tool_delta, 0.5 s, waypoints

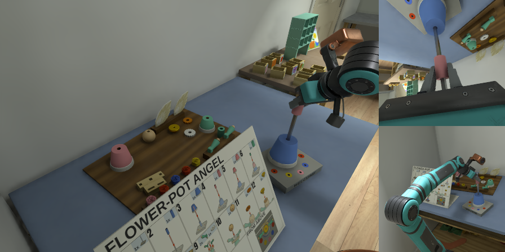R 314 349 600, -16 74 66, -97 0 -23, 25. Base. Camera 586, 0 58 81, 100 -1 0

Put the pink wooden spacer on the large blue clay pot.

R556500561500500500494 B500500500
